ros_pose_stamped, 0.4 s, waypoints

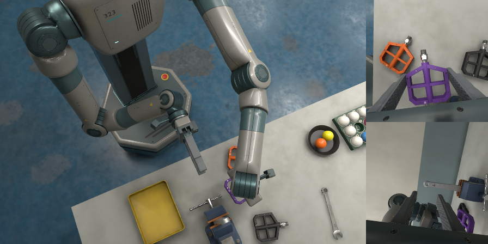R 608 -69 252, 98 -21 0, 0 0 -100, 50. L 731 45 95, 2 21 -98, 100 -5 1, 98. Camera 700 -203 1196, -26 18 -95, 58 82 0
right_pose: {position: {x: 0.6081, y: -0.0692, z: 0.2524}, orientation: {x: -0.443, y: 0.550, z: -0.550, w: 0.445}}
right_gripper: {position: 0.0499}
left_pose: {position: {x: 0.7311, y: 0.0448, z: 0.0949}, orientation: {x: -0.722, y: -0.684, z: -0.080, w: 0.069}}
left_gripper: {position: 0.0977}

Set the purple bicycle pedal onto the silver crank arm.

right_pose: {position: {x: 0.6082, y: -0.0697, z: 0.2522}, orientation: {x: -0.443, y: 0.550, z: -0.551, w: 0.445}}
left_pose: {position: {x: 0.7241, y: 0.0398, z: 0.1431}, orientation: {x: -0.862, y: -0.495, z: -0.093, w: 0.056}}
left_gripper: {position: 0.0874}
